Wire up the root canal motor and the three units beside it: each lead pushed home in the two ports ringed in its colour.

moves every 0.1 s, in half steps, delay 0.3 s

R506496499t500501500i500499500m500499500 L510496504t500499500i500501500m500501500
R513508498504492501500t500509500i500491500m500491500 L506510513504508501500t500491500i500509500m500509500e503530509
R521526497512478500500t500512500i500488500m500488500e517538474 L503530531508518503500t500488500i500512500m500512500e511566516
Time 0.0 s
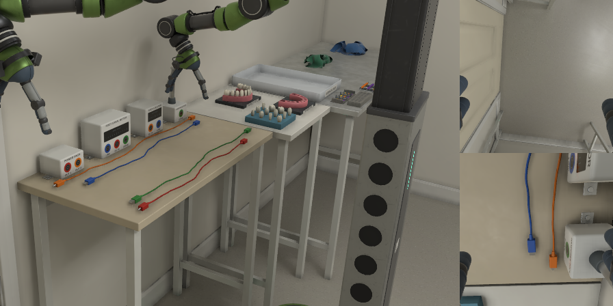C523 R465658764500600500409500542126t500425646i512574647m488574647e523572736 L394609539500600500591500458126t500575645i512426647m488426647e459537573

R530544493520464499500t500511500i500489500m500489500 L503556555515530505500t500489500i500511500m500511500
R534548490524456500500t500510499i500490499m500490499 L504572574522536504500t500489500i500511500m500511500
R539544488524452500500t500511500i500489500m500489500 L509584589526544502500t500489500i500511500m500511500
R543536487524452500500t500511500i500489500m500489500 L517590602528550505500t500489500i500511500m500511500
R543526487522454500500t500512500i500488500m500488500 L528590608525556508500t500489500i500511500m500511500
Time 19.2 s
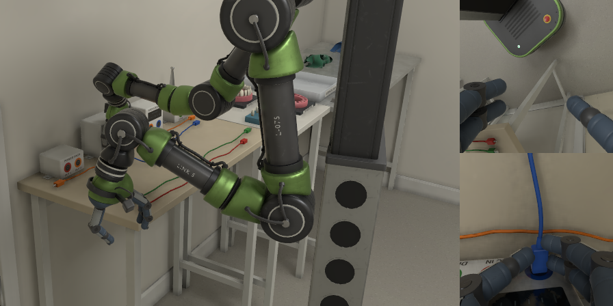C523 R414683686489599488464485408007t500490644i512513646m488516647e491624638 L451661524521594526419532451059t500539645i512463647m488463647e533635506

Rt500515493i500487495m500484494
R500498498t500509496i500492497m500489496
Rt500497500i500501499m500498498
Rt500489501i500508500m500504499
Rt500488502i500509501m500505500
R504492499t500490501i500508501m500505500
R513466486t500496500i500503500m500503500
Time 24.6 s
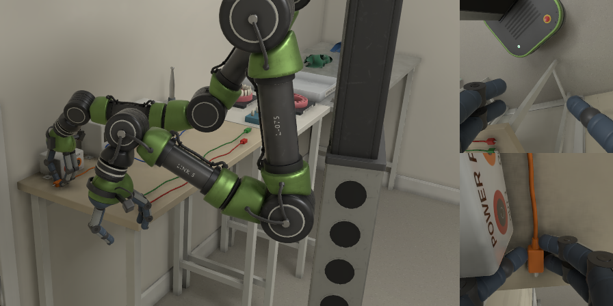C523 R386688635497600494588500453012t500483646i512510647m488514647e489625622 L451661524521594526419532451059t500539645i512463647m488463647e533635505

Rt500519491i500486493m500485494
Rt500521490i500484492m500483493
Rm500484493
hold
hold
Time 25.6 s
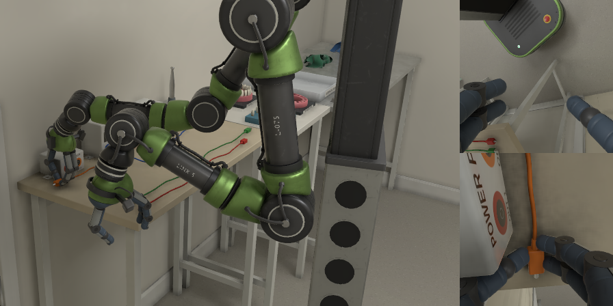C523 R387686635497600494587500451006t500486644i512507646m488512646e490626621 L451661524521594526419532451059t500539645i512463647m488463647e533635505

R559452490502572498500
R556460493502574498500
R553466497500576498500
R554470503500576498500
R554474507500576498500
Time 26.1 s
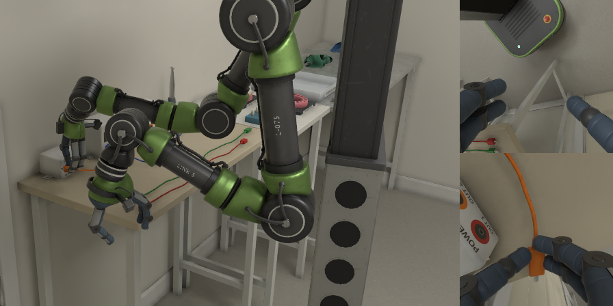C523 R397675633495600496560500420005t500487644i512505645m488513647e496629618 L451661524521594526419532451059t500539645i512463647m488463647e533635505

R554480517500574498500
R550488527500574498500
R546498538500574498500
R539512547501574496500
R523534553501574496500
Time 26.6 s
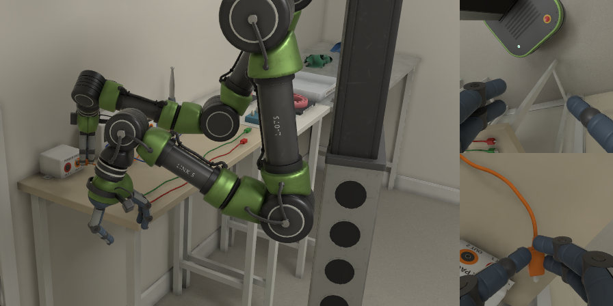C523 R407671635494600499512499401005t500487644i512505645m488513647e498630617 L451661524521594526419532451059t500539645i512463647m488463647e533635505

R507552556500570498500
R485560554500552498500
R465554553500532500500
R454536545
R453520537
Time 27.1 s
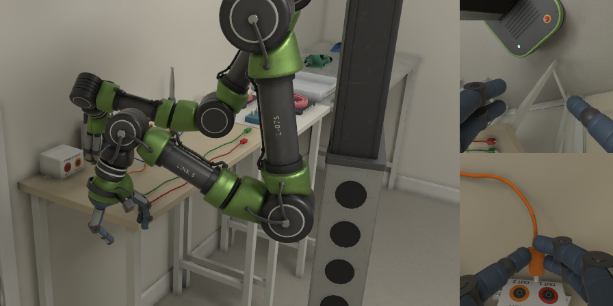C523 R411677646495600501464500407005t500487644i512505645m488513647e493627621 L451661524521594526419532451059t500539645i512463647m488463647e533635505

R468506521
R484500511
R495498503500500500500
hold
hold
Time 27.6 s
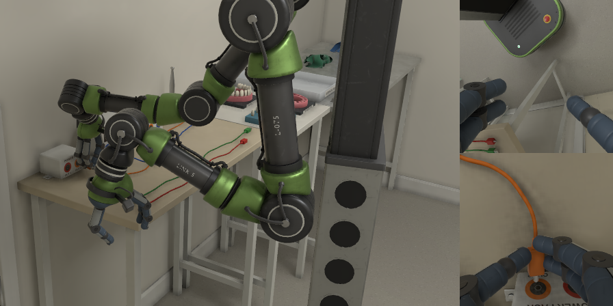C523 R403682652496600502458500409005t500487644i512505645m488513647e484622624 L451661524521594526419532451059t500539645i512463647m488463647e533635505

hold
R500500498501504504500
R496500497503508507500
R494500499
R489498504
R489498506
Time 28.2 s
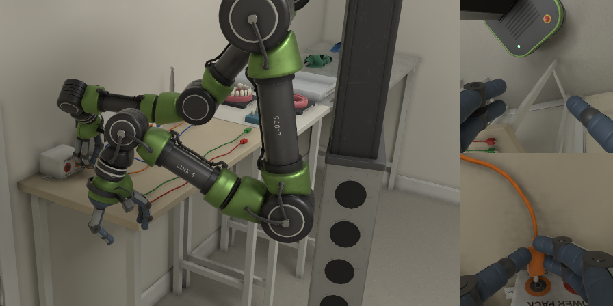C523 R402683652495600502457500410005t500487644i512505645m488513647e483622624 L451661524521594526419532451059t500539645i512463647m488463647e533635505

R488498508
R488498508
R486498508
R485498507
R480496511
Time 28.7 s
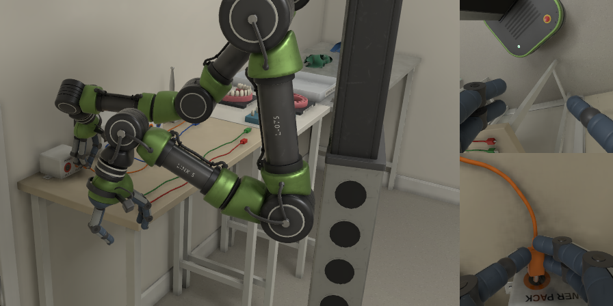C523 R400683653493600503455500411005t500487644i512505645m488513647e481620624 L451661524521594526419532451059t500539645i512463647m488463647e533635505

R475496514502500502500
R480498513
R480494511
hold
R489492504
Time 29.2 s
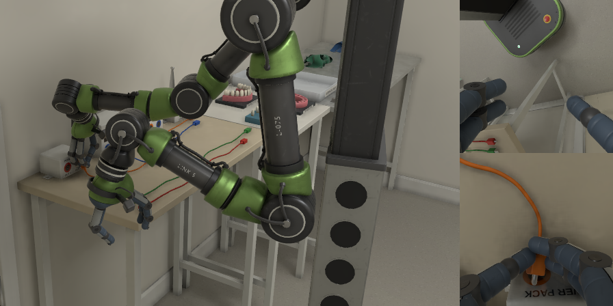C523 R398683654495600503455500411000t500491642i512502644m488515647e478618625 L451661524521594526419532451059t500539645i512463647m488463647e533635505

R496492501
R498492500
R502494498
hold
hold
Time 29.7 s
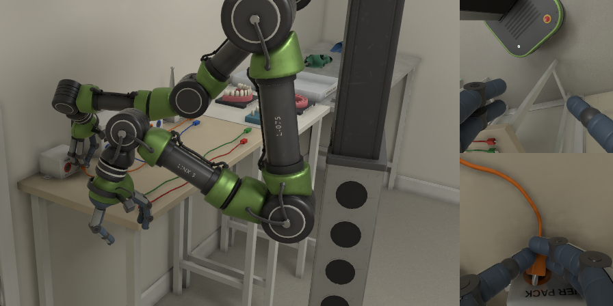C523 R398683654494600503455500411000t500491642i512502644m488515647e479618625 L451661524521594526419532451059t500539645i512463647m488463647e533635505

hold
hold
hold
R491496505
R482496509
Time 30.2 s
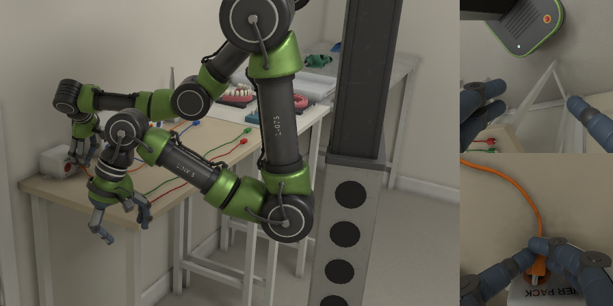C523 R398683654493600503455500411000t500491642i512501644m488515647e479619625 L451661524521594526419532451059t500539645i512463647m488463647e533635506

R475496514
R469494517
hold
hold
R483490507
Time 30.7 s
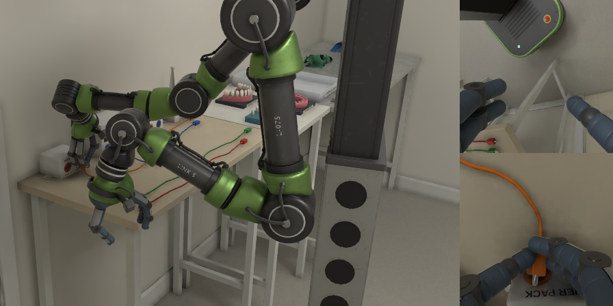C523 R398683655495600503455500411000t500491642i512501644m488515647e477617625 L452661524521594526419531451059t500539645i512463647m488463647e533635505

R492490501
R499490496
R503490494
hold
hold
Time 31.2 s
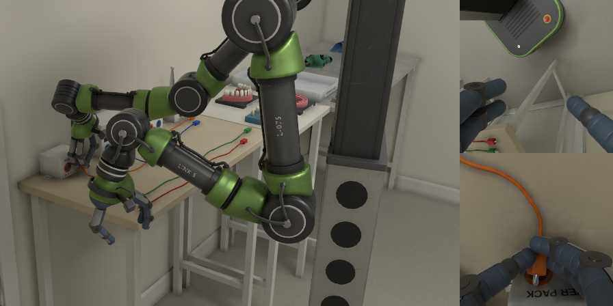C523 R398683655494600503455500411000t500491642i512502645m488515647e478618625 L451661524521594526419532451059t500539645i512463647m488463647e533635505

R500494498
Rt500513494i500492496m500480492
hold
hold
R507498497
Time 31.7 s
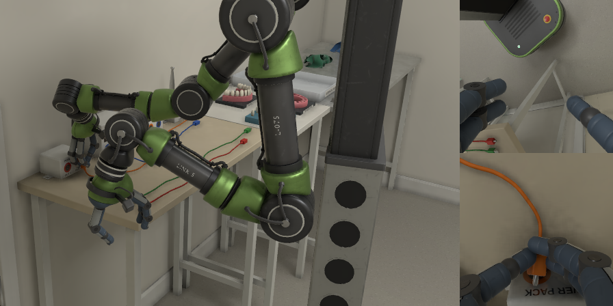C523 R398683654493600503455500411000t500491642i512501644m488515647e479619625 L451661524521594526419532451059t500539645i512463647m488463647e533635506

R515498493
R524498488
R527498486t500508497i500498498m500483493
R522498490t500507498i500498499
hold
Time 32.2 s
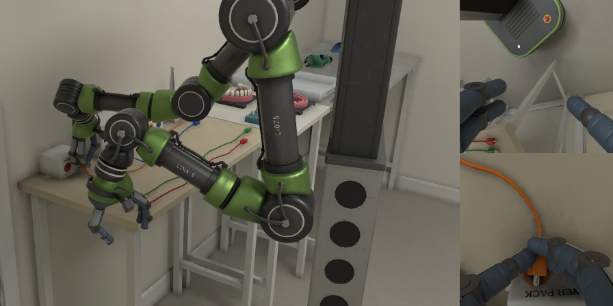C523 R400683653493600503455500411000t500491642i512500644m488516648e481620624 L451661524521594526419532451059t500539645i512463647m488463647e533635505

R507498497t500508497i500498499m500484494
hold
hold
hold
R520498489
R538500480
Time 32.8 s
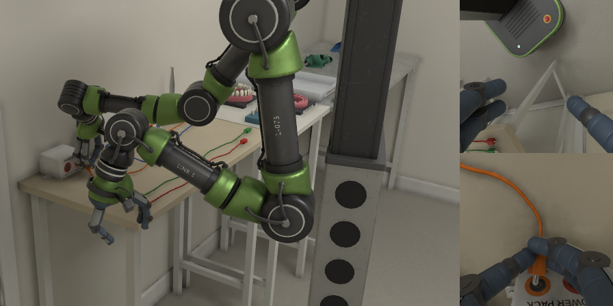C523 R402683652493600503455500411000t500491642i512501644m488516648e484622623 L451661524521594526419532451059t500539645i512463647m488463647e533635505

R553506473
R556512471500500498500
R544522477
R529526485
R513522494t500509496m500483493
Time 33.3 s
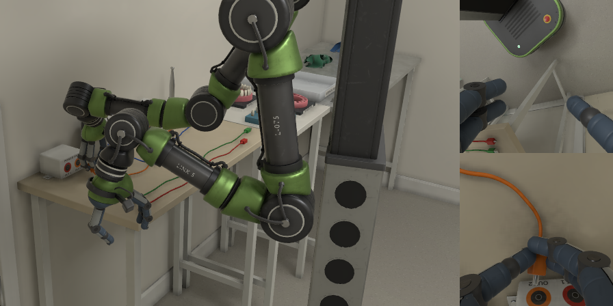C523 R409683649493600503455500411000t500491642i512501644m488516648e491626622 L451661524521594526419532451059t500539645i512463647m488463647e533635505

R507514497t500510496m500482493
Rt500512495i500497499m500480492
Rt500514493i500496499m500479491
Rt500515492m500478490
hold
